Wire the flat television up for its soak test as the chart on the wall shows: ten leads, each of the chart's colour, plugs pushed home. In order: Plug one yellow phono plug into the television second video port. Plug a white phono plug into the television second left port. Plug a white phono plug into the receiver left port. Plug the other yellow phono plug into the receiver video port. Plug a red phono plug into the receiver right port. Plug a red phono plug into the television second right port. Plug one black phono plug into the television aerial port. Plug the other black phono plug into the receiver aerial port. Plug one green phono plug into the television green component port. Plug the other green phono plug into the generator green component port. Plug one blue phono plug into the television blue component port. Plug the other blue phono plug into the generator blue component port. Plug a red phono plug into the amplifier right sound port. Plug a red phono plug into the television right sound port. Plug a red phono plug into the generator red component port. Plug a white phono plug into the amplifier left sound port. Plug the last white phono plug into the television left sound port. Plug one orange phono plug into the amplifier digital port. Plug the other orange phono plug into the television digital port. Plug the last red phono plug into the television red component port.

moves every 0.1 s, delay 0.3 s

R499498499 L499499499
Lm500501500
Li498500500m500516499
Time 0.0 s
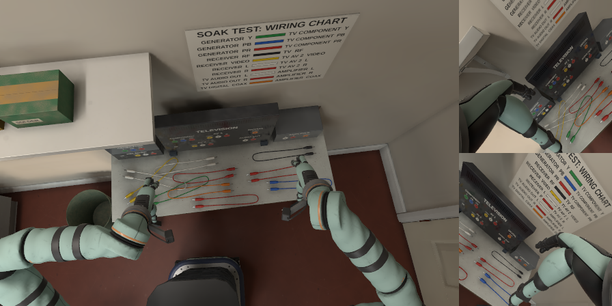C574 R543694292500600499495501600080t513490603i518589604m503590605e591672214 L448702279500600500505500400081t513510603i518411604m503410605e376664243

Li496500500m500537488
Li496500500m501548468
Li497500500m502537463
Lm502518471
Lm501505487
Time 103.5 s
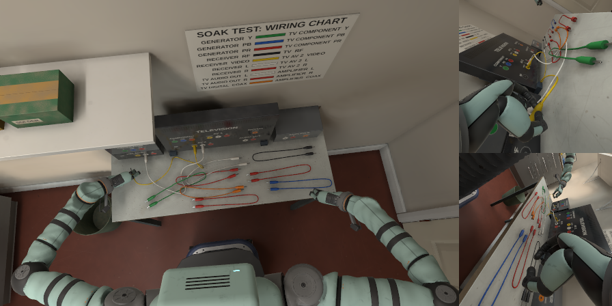C574 R581770295507591540402500518008t514525591i515554592m505537562e620687219 L405791317516589543412533465001t515471590i516452591m506462552e359727228

L504508514502510498500
L504509516501505499500
L503508515500502501500
L502504509t501493497i500508496
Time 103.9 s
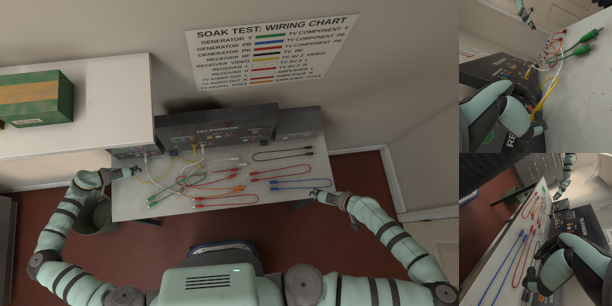C574 R581770295508591540402500518008t514525591i515554592m505537562e620687219 L406792323529586542408538488001t515471590i516452591m506462552e363734236

Lt501494498i500507497
Lt501496499i500504498
Lt501497499m500501501
hold
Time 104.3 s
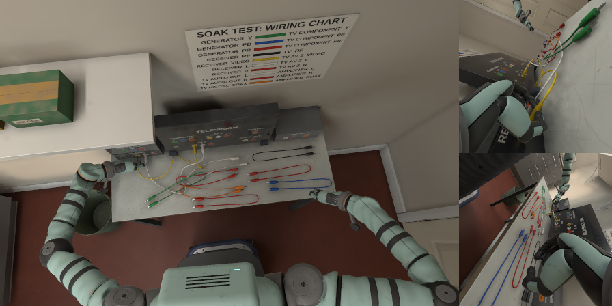C574 R581771295508591540402500518008t514525591i515554592m505537562e620687219 L408796328531586541408537491002t515471590i515452591m506462552e369738243

L500498500
L500497501
L499497503
L499497504501500499500
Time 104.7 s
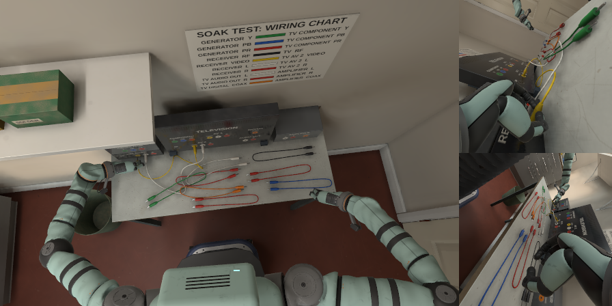C574 R581770295508591540402500518008t514525591i515554592m505537562e620687219 L407795328530586541408537491002t516472591i515452591m506463553e369738244

L500498504
L499498504500500500500
L499498503
Lt499495498i501505498
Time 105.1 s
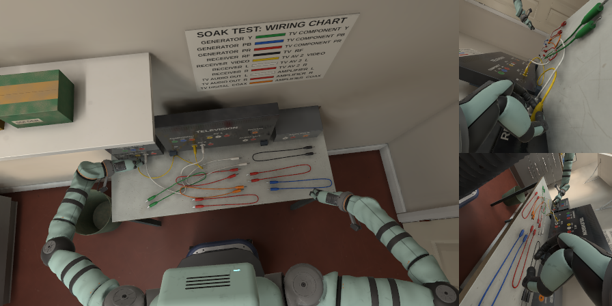C574 R581770295508591540402500518008t514525591i515554592m505537562e620687219 L407795330531585542408538491002t516472591i515452591m506463553e369738245

Lt498494497i501505497
L500499500t498493497i501506497
Lt499492496i502507496
L500499497t499491496i502508496m500499499
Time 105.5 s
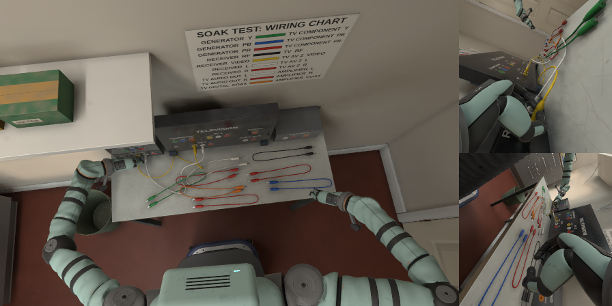C574 R581770295507591540402500518008t514525591i515554592m505537562e620687219 L407795331531586541408538491002t517472591i515452591m506463553e370739246

L500498494
L501498493t499492497i500507496
L501498493t500496498i499505497
Lt500497499
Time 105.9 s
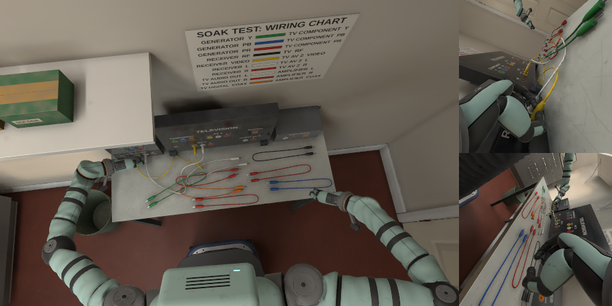C574 R581771295508591540402500518008t514525591i515554592m505537562e620687219 L407795330531586541408538491002t515471590i517452592m506462553e369738245

L500498498t501496499i501504498m500501501
hold
hold
L502501501
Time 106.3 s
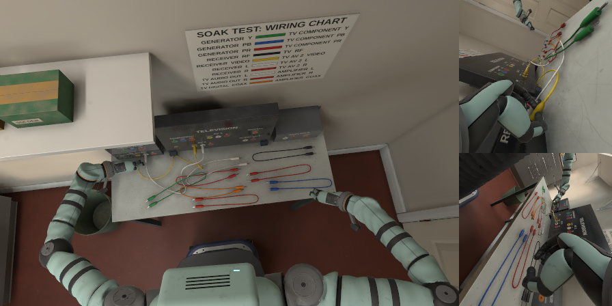C574 R581770295507591540402500518008t514525591i515554592m505537562e620687219 L407795328531586542408538491002t515472591i515452592m506462552e368738243

L504503503
L503502505
L500499505
L499498504
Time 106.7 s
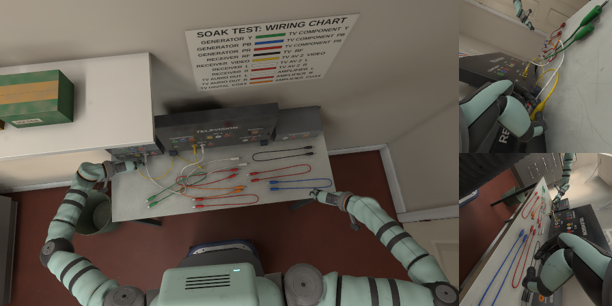C574 R581770295508591540402500518008t514525591i515554592m505537562e620687219 L408796329531586541408538491002t515471591i516452592m506463553e369738244

L500498503
L500498503t500495498i501505497
Lt499494497i500506496
Li501507496
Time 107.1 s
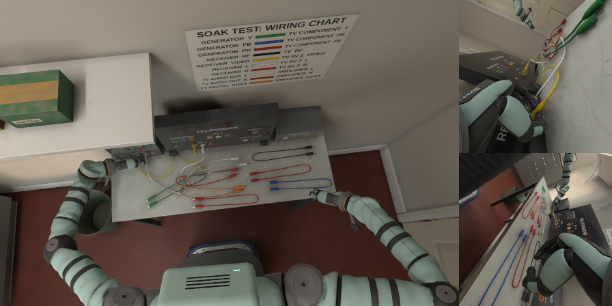C574 R581770295507591540402500518008t514525591i515554592m505537562e620687219 L408796331531586541408538491002t516472591i516452592m506463553e371739246

L499499500t500492496
Li502508496m500499499
L500498499t500491495
L500497496
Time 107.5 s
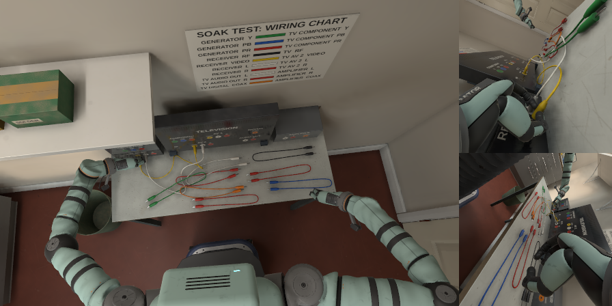C574 R581770295507591540402500518008t514525591i515554592m505537562e620687219 L408796332531586541408538491002t516472591i516452591m506463553e371739247

L499496493t499492496i500507496
L498496492t499495498i499505497
L499496493t499496498i499504497m500501501
Lt500496498
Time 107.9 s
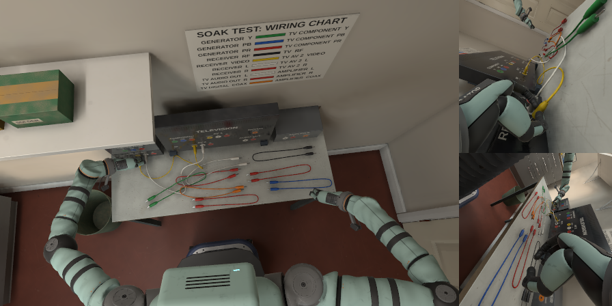C574 R581770295508591540402500518008t514525591i515554592m505537562e620687219 L408796331531586541408538491002t516471591i517452592m506462552e371739246

L500498498
Lm500500501
L500498499
hold
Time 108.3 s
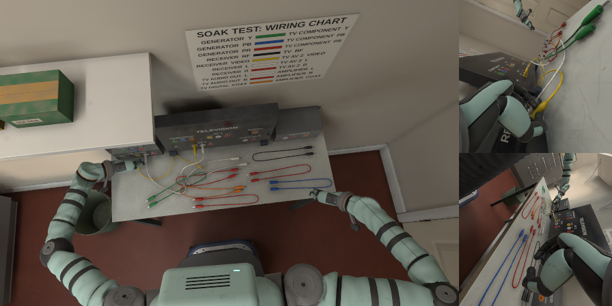C574 R581770295508591540402500518008t514525591i515554592m505537562e620687219 L408795329531586541408538491002t515472591i515452591m506463553e369738244

L500500502
L500502505500500501500
L500501505
L500499504
L500498504
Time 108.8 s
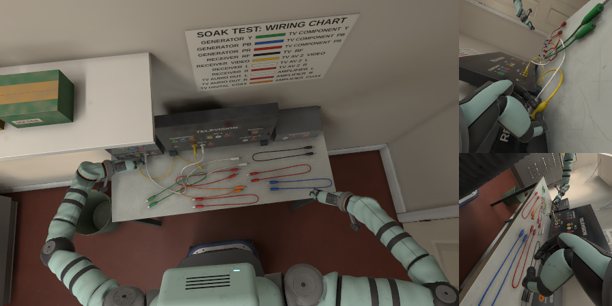C574 R581770295508591540402500518008t514525591i515554592m505537562e620687219 L408796330531586541408537491002t515472591i515452591m506462554e370739245

L499498504
hold
hold
Lt500494497i501506497
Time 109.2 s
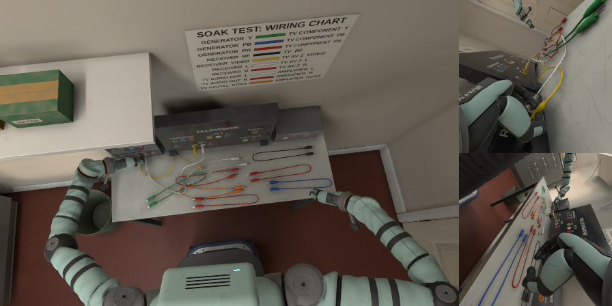C574 R581770295508591540402500518008t514525591i515554592m505537562e620687219 L408796332531586541408537491002t515472591i515452591m506462554e371739247

Lt500493497i501507497m500500499
L499497500t501487493i503512493m500500501
L498496501t502481488i504517488m500500501
L498495501t502478485i505520485m500500499
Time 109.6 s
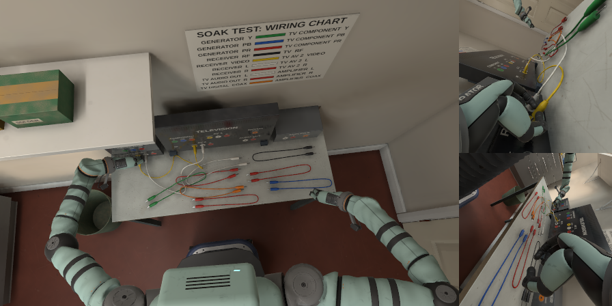C574 R581770295507591540402500518008t514525591i515554592m505537562e620687219 L408796332530586541408537491002t515472591i515452591m506462554e371739247

L498495501m500500499
L498497501501501500500
L497498502t501477484m500500499
L497498502502500500500
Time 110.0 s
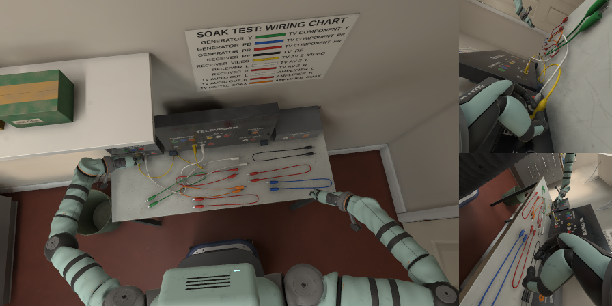C574 R581770295507591540402500518008t514525591i515554592m505537562e620687219 L407794333530586541408537491002t517472591i515452591m506462553e371738248

L498499502502500500500
L498499502501501500500
L497499503501501500500
L497499505502501501500
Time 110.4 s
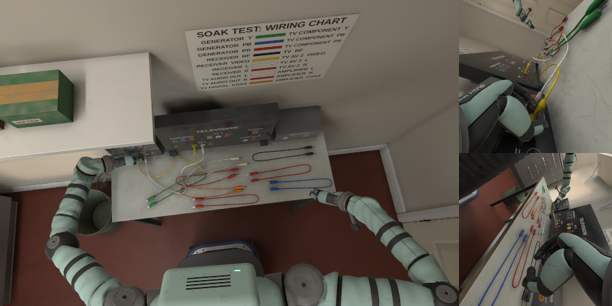C574 R581771295507591540402500518008t514525591i515554592m505537562e620687219 L407794334531585543408537493001t517471592i515452592m506462553e372739248

L497499506
L497499507501500500500
L497500507502500500500
L497500506
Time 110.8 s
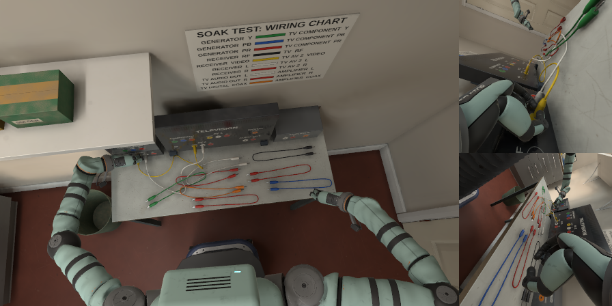C574 R582770295507591540402500518008t514525591i515554592m505537562e620687219 L407794334531584544407537495001t518471592i515452592m506463553e373739250

hold
hold
L498500500t498486491i503514491
L498500498t500497499i501503499
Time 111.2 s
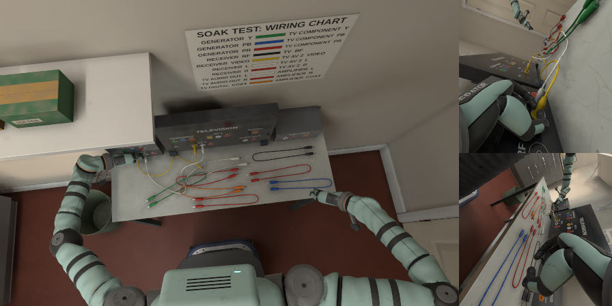C574 R582770295507591540402500518008t514525591i515554592m505537562e620687220 L407794336532584545407537496001t519471591i515452592m505463552e374739251

L498500497t500501500i500499500
Rt500499500i500501500 L498498497t500502500i500499500
R497500502500503500500 L496491495t500503500i499498499
R495502505500507500500 L495485493t500504500i499498499
L497488494t499506500i499494500m500501503
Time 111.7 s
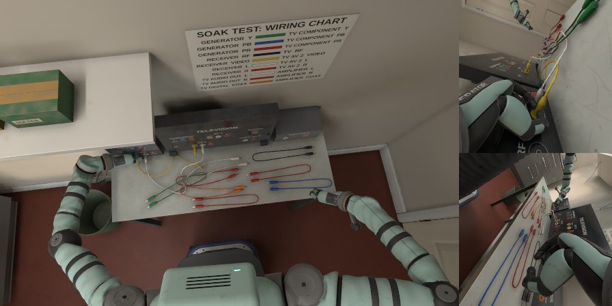C574 R581771295507591540402500518008t514525591i515554592m505537562e620687220 L406794336531584545407537496002t518471591i515450592m506463552e373739250

Re501506499 Lt498504499m500501506
Re502510496 L500498499t497502499i500497500m500501507
R500499501500501500500e502508498 L500497497t497499500i500501500
R497502505500507499500e501501509 L498491484499499501500t498499500i500501500m500500504
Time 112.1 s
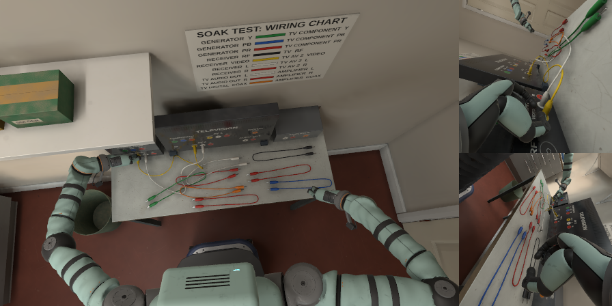C574 R580771297510591539403500524009t514524591i515555592m505537562e620687222 L405790334531584545407537496008t518476591i515447592m506463554e370737248

R494505510500513499500e499495520 L495486471499497503500m500500503
R492504511500514500500e498493524 L493486466499496505500
R492504509500512500500 L491489467498495505500
R492504509500511500500 L490489469498494505500
